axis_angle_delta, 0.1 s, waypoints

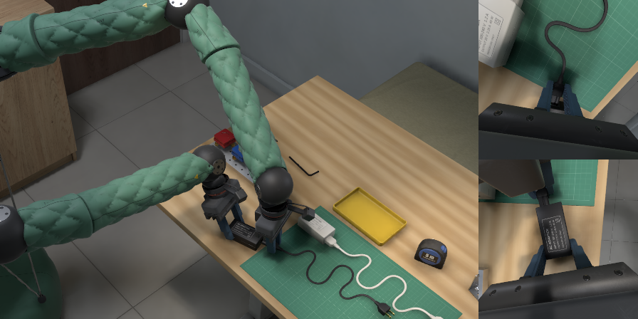R 809 391 20, 39 6 -92, 17 -99 0, 45. L 918 417 22, 8 2 -100, 19 -98 0, 21. Camera 1457 -438 1310, -44 56 -70, 77 64 4

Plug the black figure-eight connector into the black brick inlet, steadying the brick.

right position: 0.0 0.0 0.0; rotation: -0.06 0.71 -0.70 0.6; gripper: 3.5
left position: -0.3 0.0 0.0; gripper: 0.0
